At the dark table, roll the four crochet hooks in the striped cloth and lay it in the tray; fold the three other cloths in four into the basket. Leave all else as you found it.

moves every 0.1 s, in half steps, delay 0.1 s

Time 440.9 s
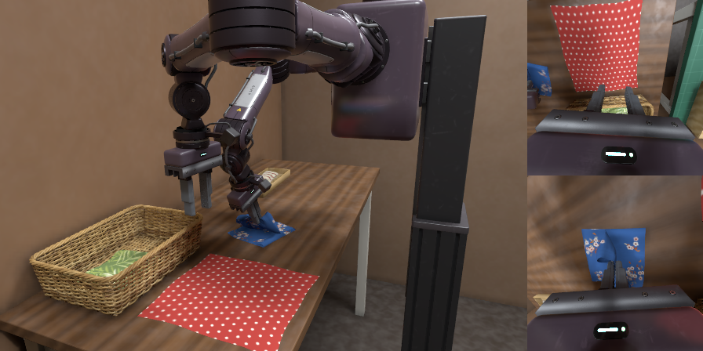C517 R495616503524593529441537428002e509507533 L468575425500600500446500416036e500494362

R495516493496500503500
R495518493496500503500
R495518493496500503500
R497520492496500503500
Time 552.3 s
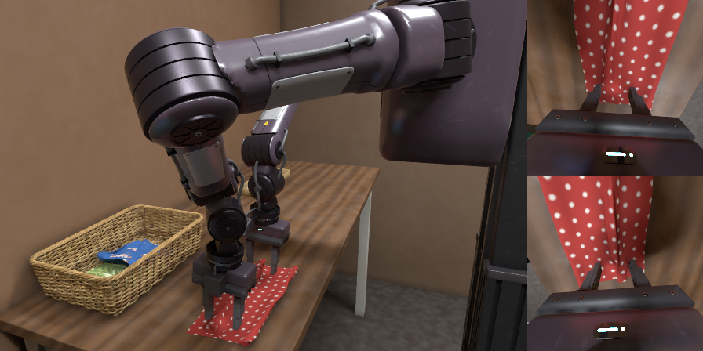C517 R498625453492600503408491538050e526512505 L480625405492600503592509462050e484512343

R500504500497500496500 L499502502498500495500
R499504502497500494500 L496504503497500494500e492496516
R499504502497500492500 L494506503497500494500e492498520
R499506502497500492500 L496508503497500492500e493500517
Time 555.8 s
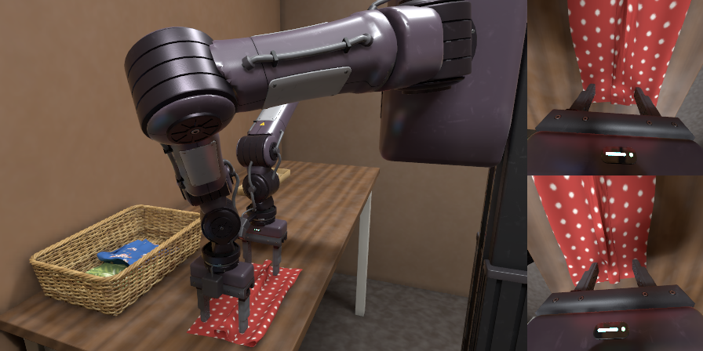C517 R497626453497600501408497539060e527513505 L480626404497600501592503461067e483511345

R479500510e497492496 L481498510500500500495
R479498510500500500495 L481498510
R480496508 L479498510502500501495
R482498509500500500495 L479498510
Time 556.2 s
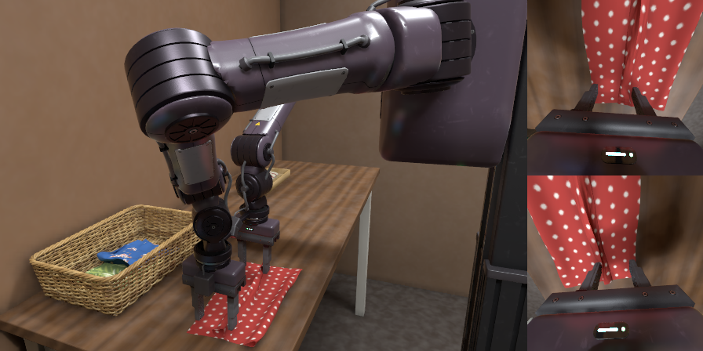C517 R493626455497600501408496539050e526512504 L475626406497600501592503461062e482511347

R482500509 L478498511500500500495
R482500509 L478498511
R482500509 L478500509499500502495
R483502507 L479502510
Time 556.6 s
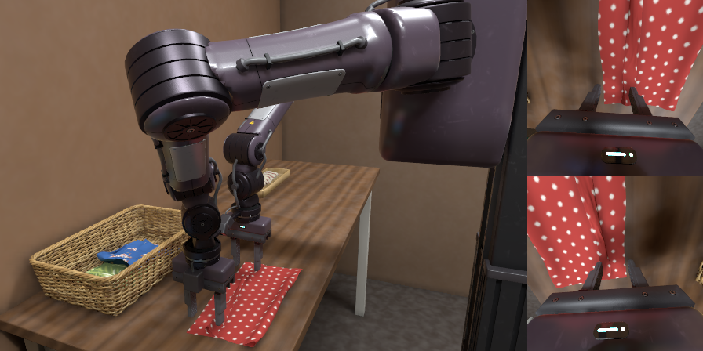C517 R488625457497600501408497539045e526512503 L470625408497600501592503461052e482511349

R483502507 L479502510500500500497
R482502509500500500497 L479502510500500500495e494498520
R479502510 L479502510e493496521
R479504510 L479502510
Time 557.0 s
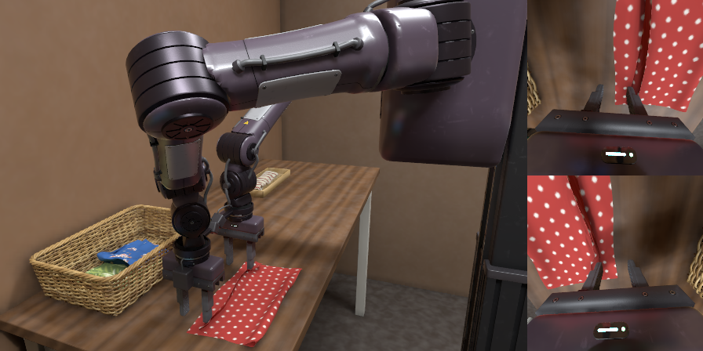C517 R484626458497600501408497539045e525512502 L465626410497600501592503461042e481511352

R479504510 L479502510
R479500510 L479500510
R482496509 L480498508
R485492508501500503500 L485492508
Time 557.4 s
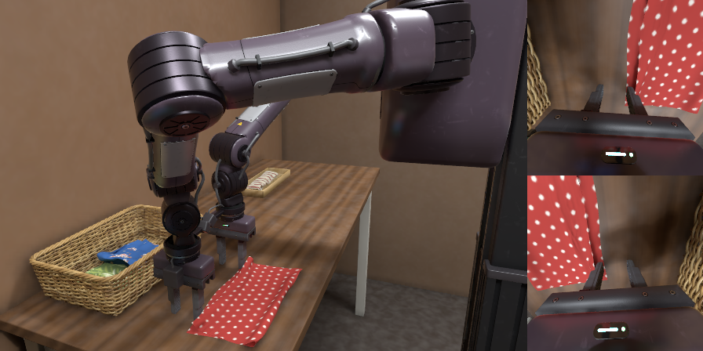C517 R479626460497600501408497539042e525513500 L460626412497600501592503461042e480511355

R494478503501500503497 L493478505501500503500
R504466500501500503500e502472513 L503466499
R513456496e503464515 L513456496501500503500
R519452494 L519450494
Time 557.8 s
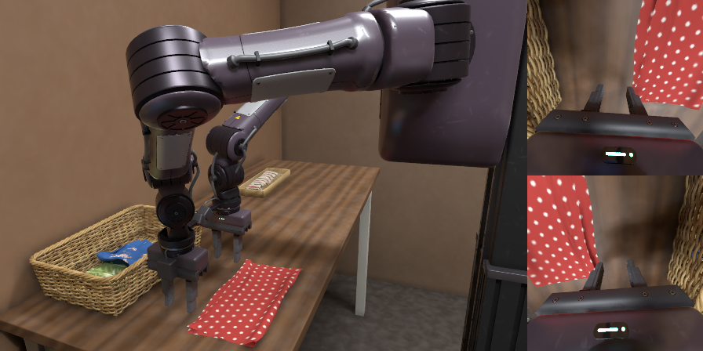C517 R477621461495600502408495539042e525509501 L458621413496600502592505461042e480509354

R516458495 L517458493
R513472496 L512472495
R508486497 L508486497
hold
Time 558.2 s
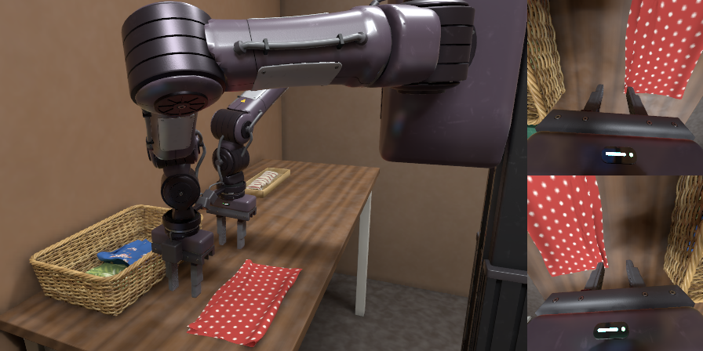C517 R480612460495600502408495539039e526503505 L461612412495600502592506461042e481505349

hold
R502502501
L502502501
hold
R505500503 L503502499500502500500
R510500507 L505500498500508500500
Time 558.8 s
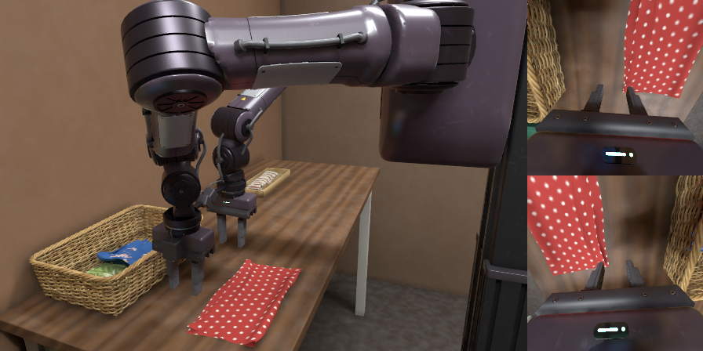C517 R480612460495600502408495539039e526503505 L461612412495600502592505461042e481504349

R517496515 L510500494498516499500
R527494525498500499500 L514500491498524499500
R534492529 L518500491498530499500e500488496
R535492532499500497500 L519498490498534499500e502488496
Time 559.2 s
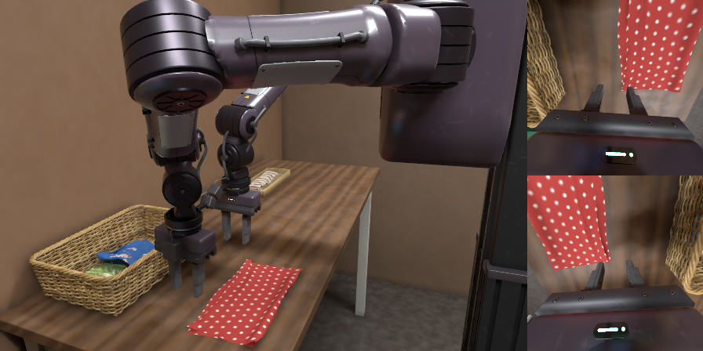C517 R483611463496600502408496539039e528502509 L463612411496600502587504451042e481504348

R536492535 L517498489499536497500e504492493
R536492535499500497500 L517500489499536497500e502494496
R537492533 L519500490498534499500e502492496
R537492533499500497500 L519500490498534499500e501492498
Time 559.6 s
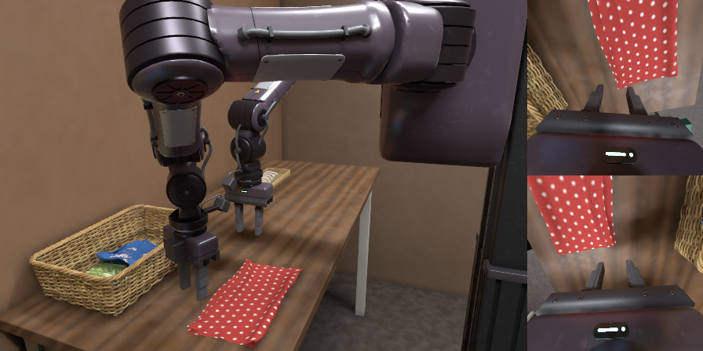C517 R492608471498600501408498539039e534498520 L467611408498600501568502427042e482501346

R537490533 L519500490499536497500e503500495
R537490533499500497500e528484533 L517500489499536497500e503510486
R540492536e532484534 L518502487498534499500e502510488
R541490539e537486537 L519504490500534500500
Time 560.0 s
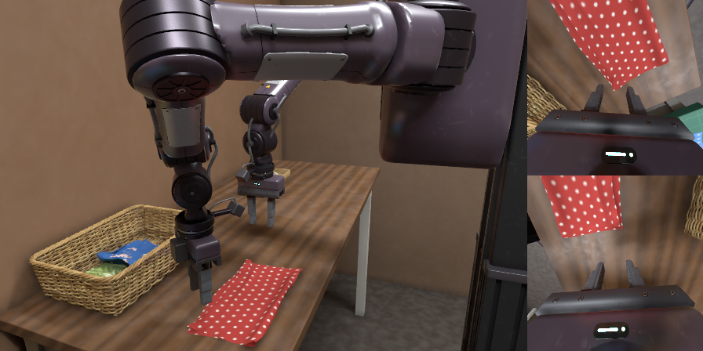C517 R499606478499600500408499539039e539496526 L470611406500600501549501413042e483501344

R547492545e541488537 L522510489500536500500
R549490548e549490541 L519512490500536500500
R551490549e562506550 L519514490500534500500e504514488
R551490549e565510548 L521516490502534501500e506520485
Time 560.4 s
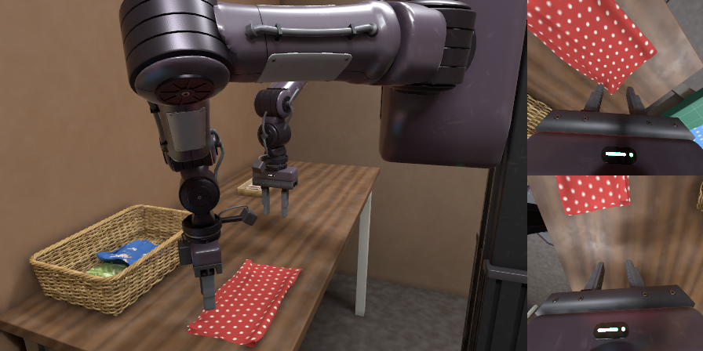C517 R509604487499600500408499539039e549493534 L474612403500600501523501403042e483501343

R552490552 L521516490502534501500e506514488
R552490552e573506538 L519514490502536501500e505504494
R553492550e578514536 L519514490503536499500e506506489
R553490550 L521514490503534499500e509516487
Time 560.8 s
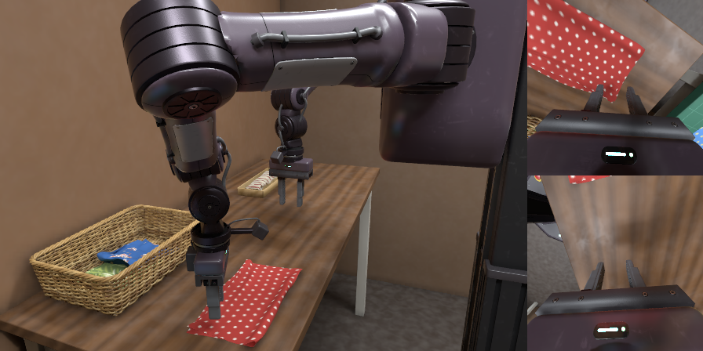C517 R520601499499600500408499539039e565495544 L478616401500600502496502400042e485504340

R551490549 L522516489500534500500e506516488
R548490545 L519514490500532500500
R541492539e566512512 L515512492502526501500
R528496528e548516507 L510510494502520501500
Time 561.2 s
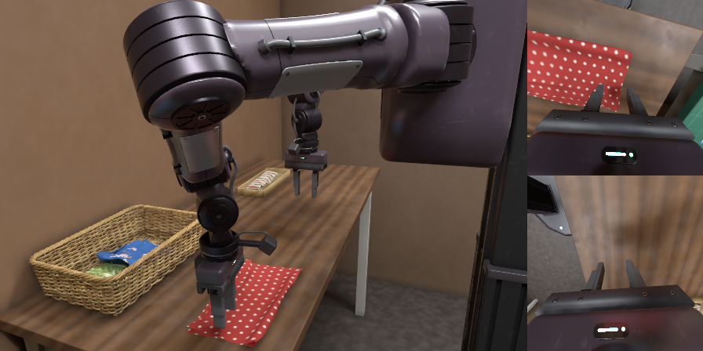C517 R531599509499600500408499539039e583496550 L482619399501600502471502404042e486507337

R517500515e528512503 L507506495500512500500
hold
hold
L500502500
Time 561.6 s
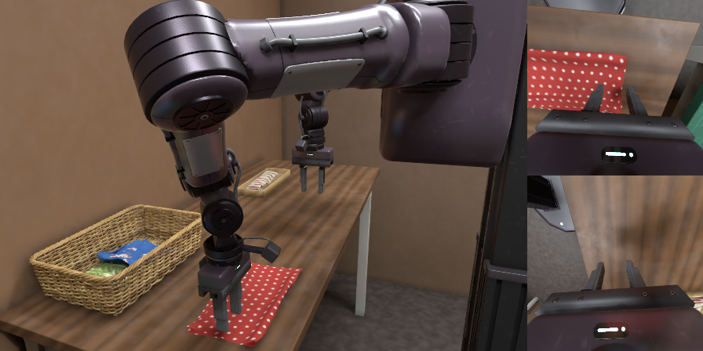C517 R535598514499600500408499538039e591498551 L484620398501600503461503408042e486507337

R503500499
L502508501
L502518501
L502524501
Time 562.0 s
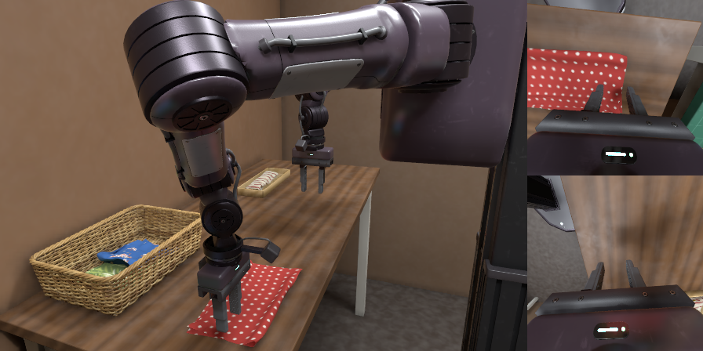C517 R535598514499600500408499539039e591498551 L484620399501600503461503408042e486507337

L504526502
L504526502
L503520499
L501514498
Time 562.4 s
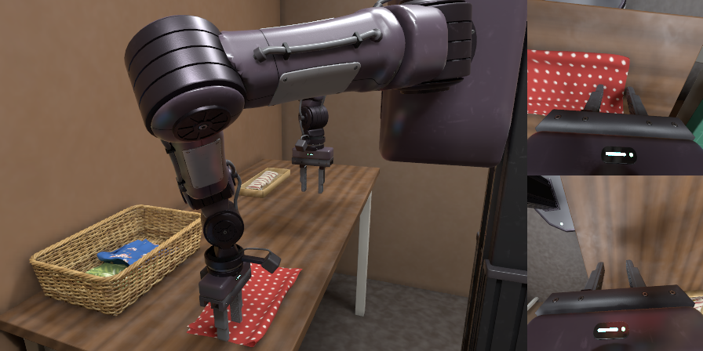C517 R535598514499600500408499539039e591498551 L484626399501600502461503408042e485510339

L501510498
L503508499
hold
hold
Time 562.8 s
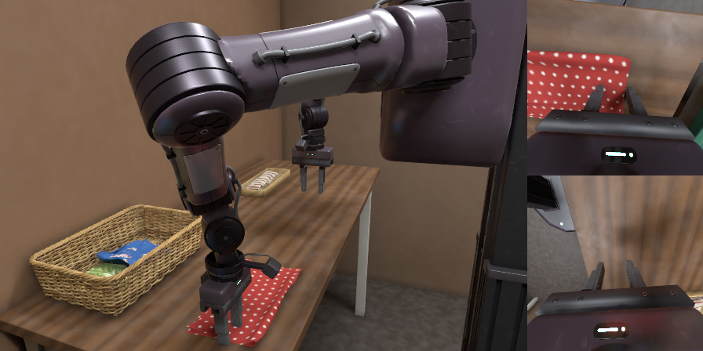C517 R535598514499600500408499539039e591498551 L484627399501600503462503408042e485511340

L502504501500500500494
L504504502
L504504505
hold
L504504505
L504504505500500500495
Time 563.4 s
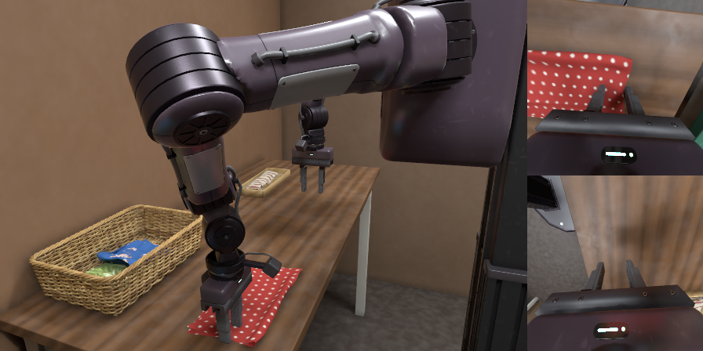C517 R535598514499600500408499539039e591498551 L484627400501600503461503408036e485511340

L504504505
L504504505500500500495
L506504505
L506504505500500500495
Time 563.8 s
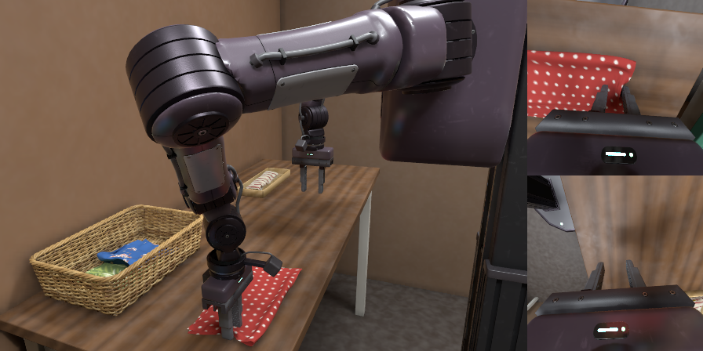C517 R535598514499600500408499539039e591498551 L484627401501600503461503408025e485511341

L506504505
L504506505500500500495
L504506505
L504506502500500500495
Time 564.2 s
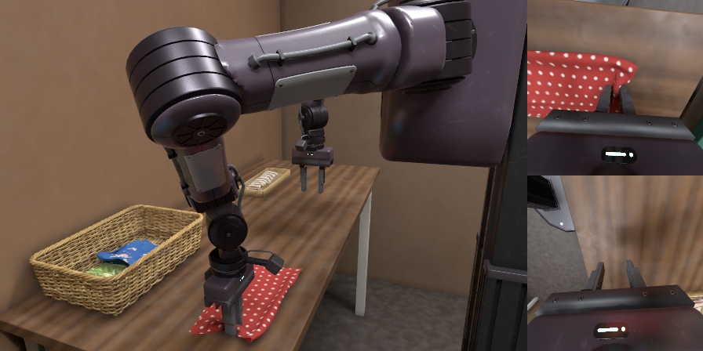C517 R535598514499600500408499539039e591498551 L485627402501600503461503408015e484512342

L504506502
L505506503498500499497
L504506505
L503506504500500500497
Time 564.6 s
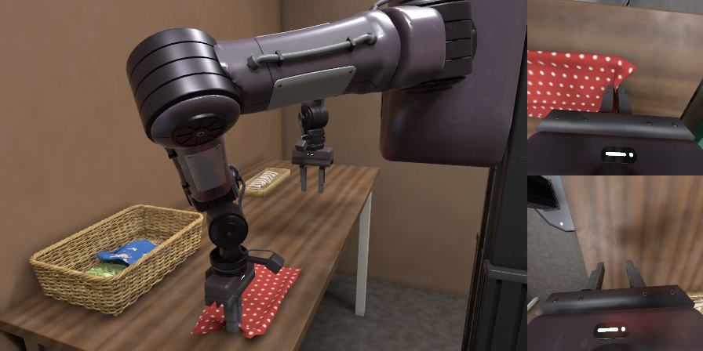C517 R535598514499600500408499539039e591498551 L485627403501600503461503408007e484512343

hold
L503506499
hold
hold
L504498500
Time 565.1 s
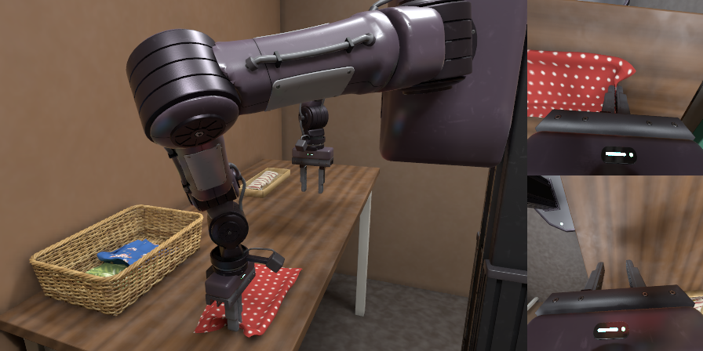C517 R535598514499600500408499539039e591498551 L485627404501600503461503408002e484512343

L504490500499500502500
L504480502496500503497
L503472504
L504470509497500501500
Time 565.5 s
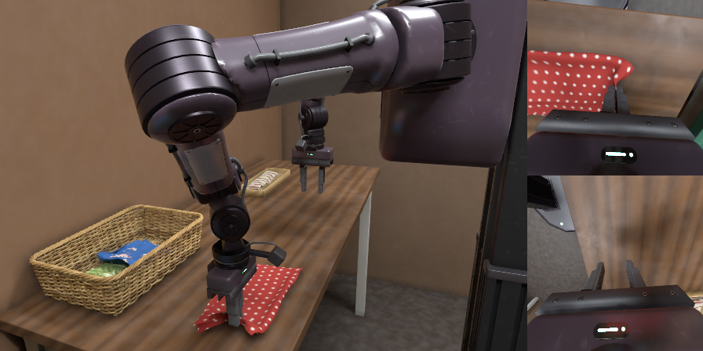C517 R535598514499600500408499539039e591498551 L486624404500600501461501408002e484511343

L505472512497500501504
L508474515
L508474515
L505480512
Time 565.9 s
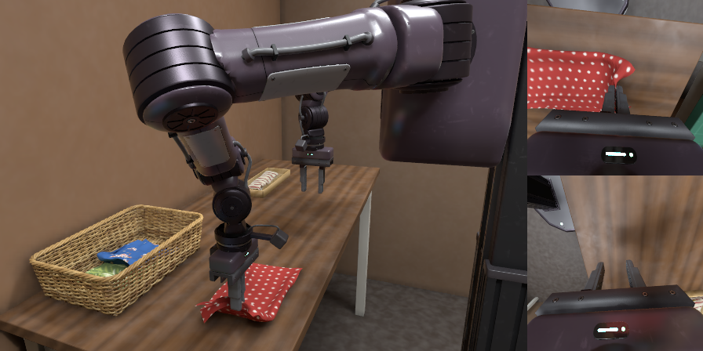C517 R535598514499600500408499539039e591498551 L487617407500600500461500408002e483508345

L504486509
L504494505
hold
hold
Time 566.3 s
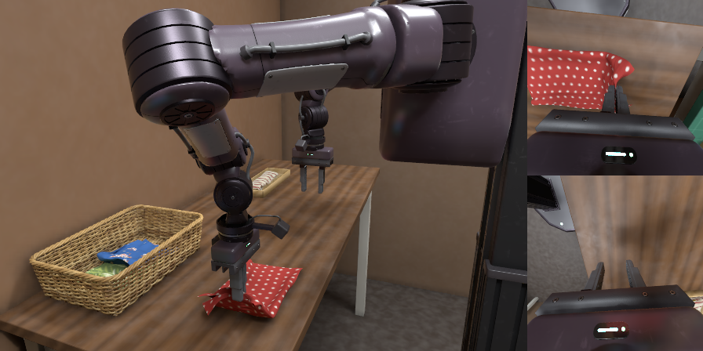C517 R535598514499600500408499539039e591498551 L488615409500600500461500408002e482507346

hold
hold
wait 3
L503498504
L505492512e494492515
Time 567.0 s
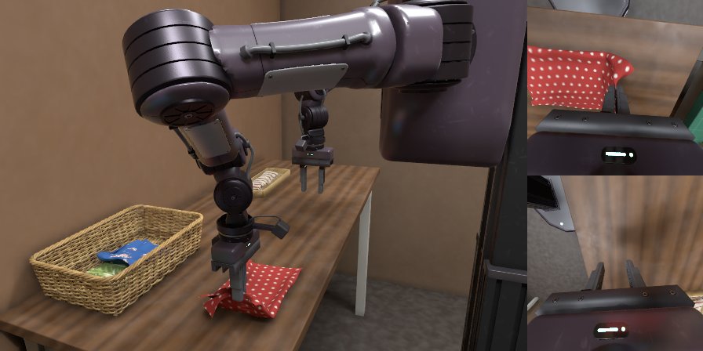C517 R535598514499600500408499539039e591498551 L488615409500600500461500408002e482507346

L511486522497500501500
L514482530495500502500
L516482535494500503500
L515484537494500503500
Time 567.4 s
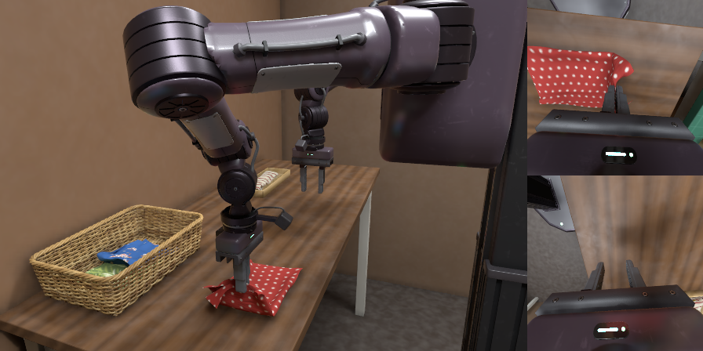C517 R535598514499600500408499539039e591499551 L490612413499600498461498408002e480506352

L516488538492500503500
L515490540489500503500
L518492539488500505500
L518494539491500504500e499488580
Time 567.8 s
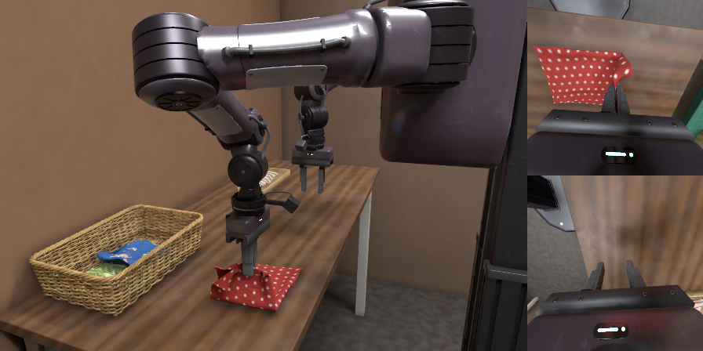C517 R535598514499600500408499539039e591498551 L493608422497600491461491408002e478505366

L516502538491500504500e503482585
L514508539488500505500e508490585
L516512538488500505500e513494588
L516512538490500506500e517492583
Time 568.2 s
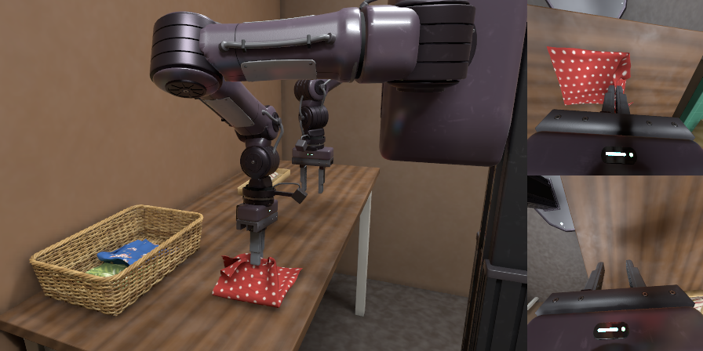C517 R535598514500600500408499539039e591498551 L496608431493598483462482409002e478503384

L516514535491500504500e519500575
L516518533491500504500e526504572
L514524530492500503500e527502570
L512526529494500503500
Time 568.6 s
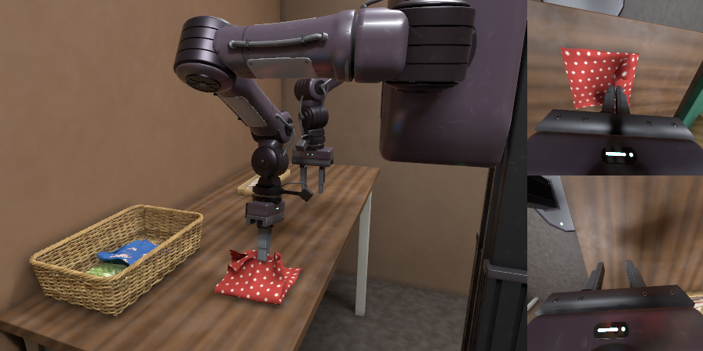C517 R535598514499600500408499539039e591498551 L500611439490596475463473411002e483503401

L511526526494500503500
L510526523495500502500
L510526519
L508526515
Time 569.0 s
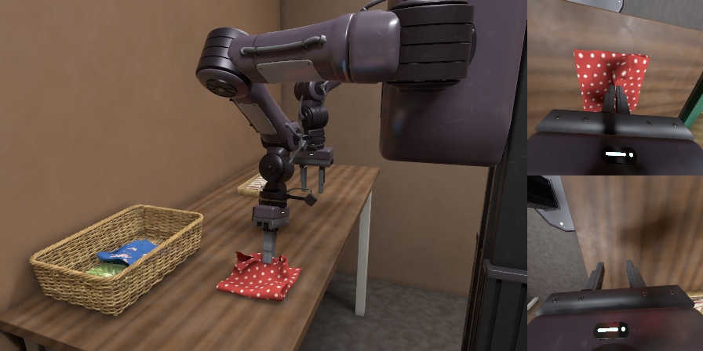C517 R535598514499600500408499539039e591498551 L502617446488595470464468412002e489507412

L504524509503500499500
L504522505504500500500
L502518501504500500500
L502512501e497512492
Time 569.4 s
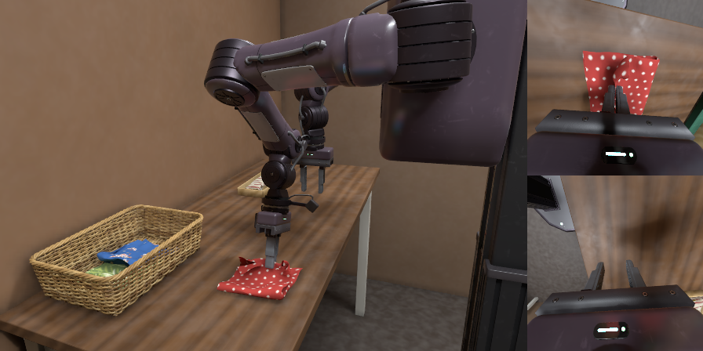C517 R535598514499600500408499539039e591498551 L503622448488595472464469412002e491510415

L501506498503500499500
hold
hold
hold
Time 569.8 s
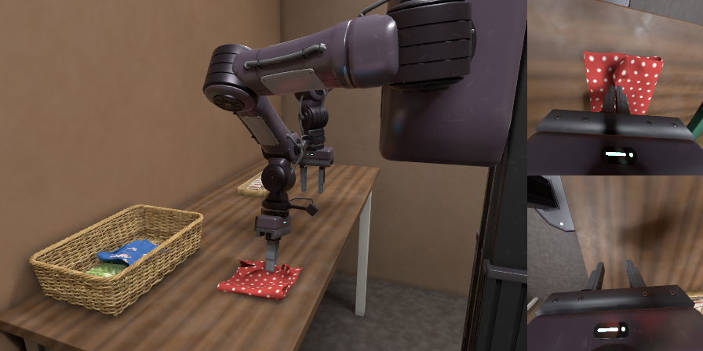C517 R535598514499600500408499539039e591498551 L503624449489596473463471412002e491512413

hold
L501500498503500499510
L501500498506500497512
L500502496509500496500
L500502496513500496524
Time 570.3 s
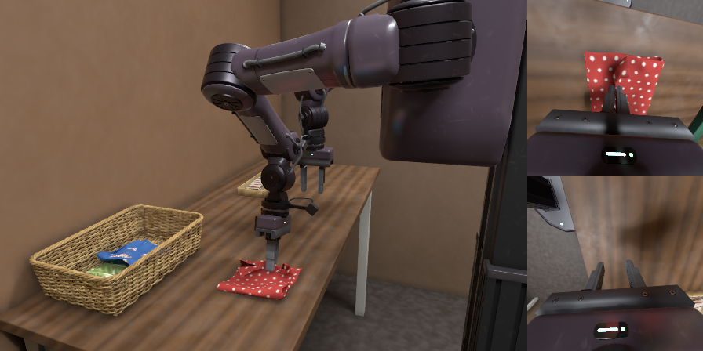C517 R535598514499600500408499539039e591498551 L503623449490596475463473411002e490512412

L500502496514500494500
L499502493512500495516
L498504490512500495500
L497504489512500495513
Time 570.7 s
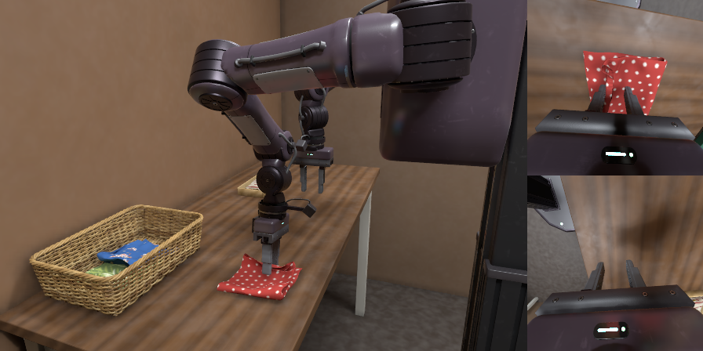C517 R535598514499600500408499539039e591498551 L503624448494599485462483409040e485511405

L497504489511500497500
L496504491511500497506
L494502495512500495500
L489502499512500495500
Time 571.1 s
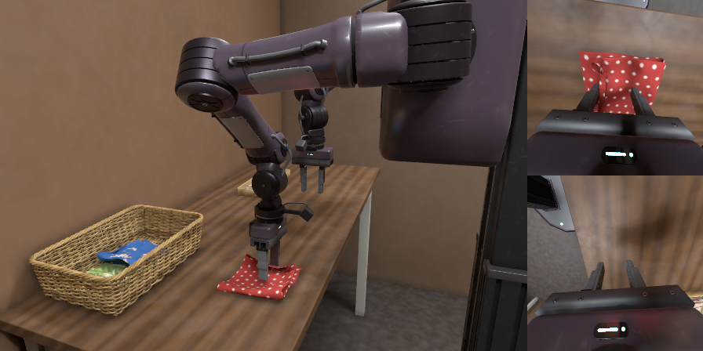C517 R535598514499600500408499539039e591498551 L502624446497600493462492408058e482510397

L488504505511500497500
L490504511508500497500
L499504520505500498500
L508502524503500499497
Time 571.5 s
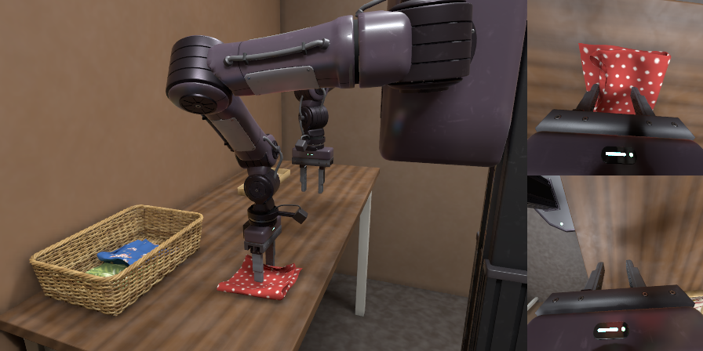C517 R535598514499600500408499539039e591498551 L499625447500600501462501408058e480510391

L511502526501500498497
L511502526
L513502527502500501500
L513500527
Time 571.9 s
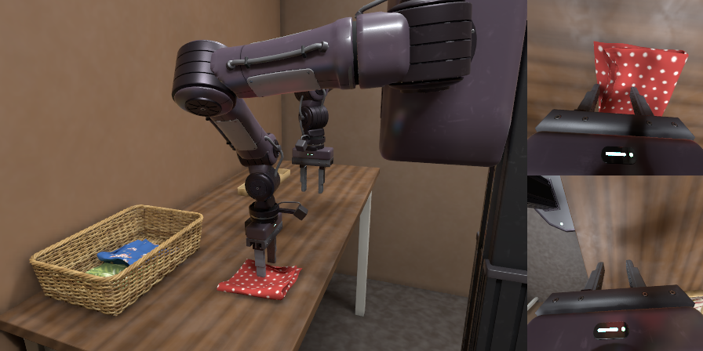C517 R535598514499600500408499539039e591498551 L501625454501600502462502408055e482512397

L511500526
L512502529500500500496
L512502529
L511500526503500499500
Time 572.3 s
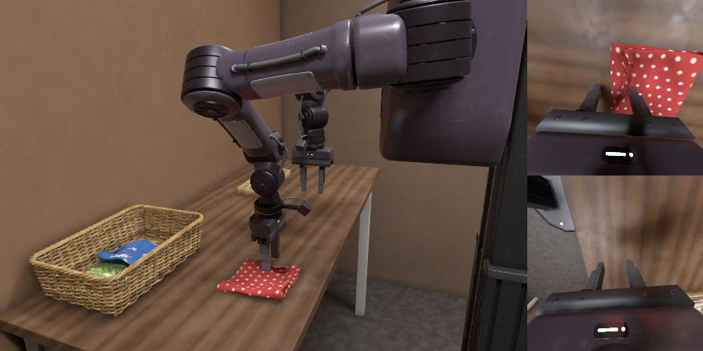C517 R535598514499600500408499539039e591498551 L504625460501600502462503408051e484513401

L512500524
L513498523
L510488516
L508476506500500500497
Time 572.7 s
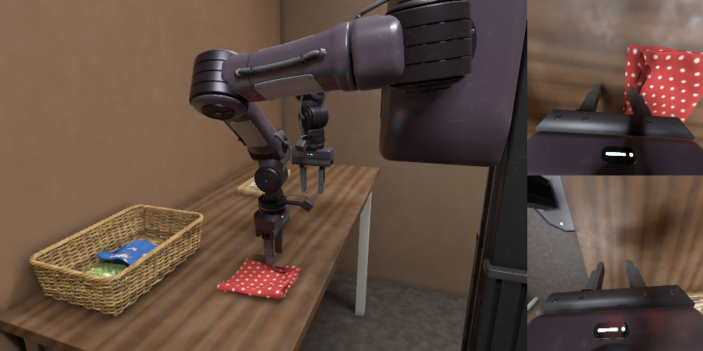C517 R535598514499600500408499539039e591498551 L506625466501600503462504408051e486514405

L505466494
L504460479e487470482
L503456472e485464477
L504458471
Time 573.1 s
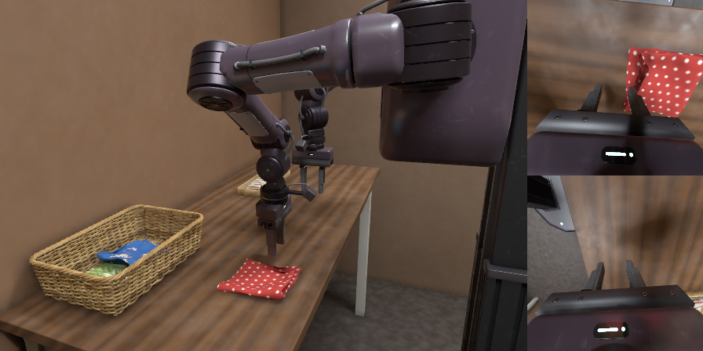C517 R535598514499600500408500539039e591498551 L507617465501600503462504408048e485510404

L502466474
L501476480
L501488489
hold
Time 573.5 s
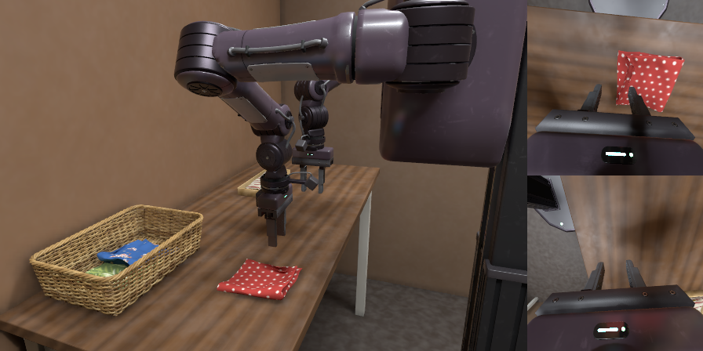C517 R535598514499600500408499539039e591498551 L508609460501600503462504408048e482504398

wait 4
L502502496
hold
hold
L501502498
hold
L502502496500498500500
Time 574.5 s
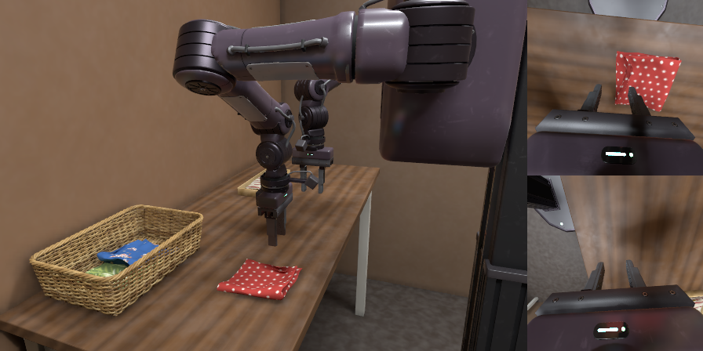C517 R535598514499600500408499539039e591498551 L508609460502600503462504408048e482504398

L503502495500492500500
L503502490500484500500
L503502486499476502500
L505502482499468502500
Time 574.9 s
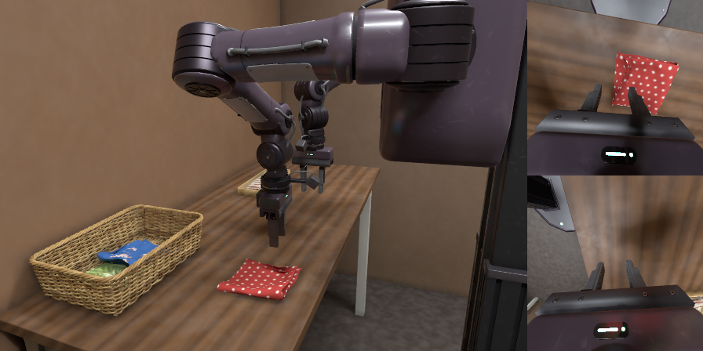C517 R535598514499600500408499539039e591498551 L508609458501600503472503404048e482505397

L506502480500466500500
L504502479500466500500
L506502480499464502500
L506502480499464502500
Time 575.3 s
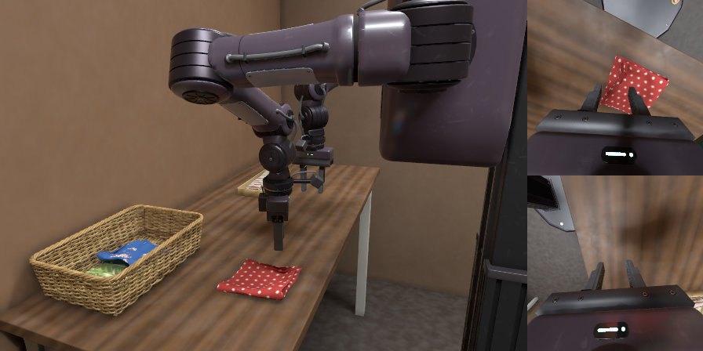C517 R535598514499600500408499539039e591498551 L509609454500600503496503400048e481507394

L506502480497466501500
L504504479498464499500
L506504480500464500500e498506487
L506504480499466502500e497502489
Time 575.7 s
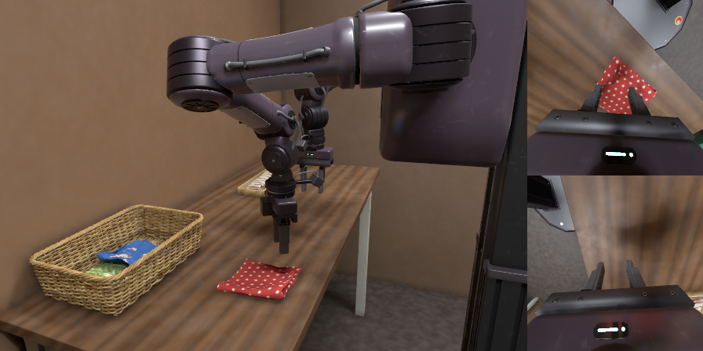C517 R535598514499600500408499539039e591498551 L510610450499600501524502403048e480509391

L503504481499466502500
L505506482500466500500
L505508482502464501500
L503510481502464501497
